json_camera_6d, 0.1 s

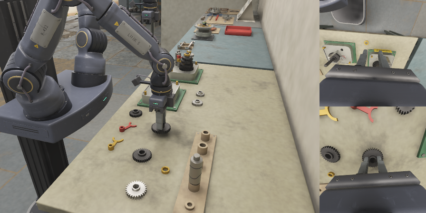R 5 58 858, 0 87 49, 29 -47 83, 25. L -44 -343 1211, 0 87 49, 29 -47 83, 33. Base. Camera 1358, 0 -87 -49
{"right": {"position": [0.005, 0.058, 0.858], "rotation": [-0.956, -0.144, 0.256, 0.294, -0.470, 0.833], "gripper": 0.025}, "left": {"position": [-0.044, -0.343, 1.211], "rotation": [-0.956, -0.145, 0.254, 0.293, -0.466, 0.835], "gripper": 0.033}, "base": [0.000, 0.000, 0.000]}

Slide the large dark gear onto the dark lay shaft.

{"right": {"position": [0.007, 0.012, 0.874], "rotation": [-0.956, -0.143, 0.255, 0.293, -0.470, 0.833], "gripper": 0.000}, "left": {"position": [-0.044, -0.343, 1.212], "rotation": [-0.956, -0.145, 0.255, 0.293, -0.466, 0.835], "gripper": 0.033}, "base": [0.000, 0.000, 0.000]}
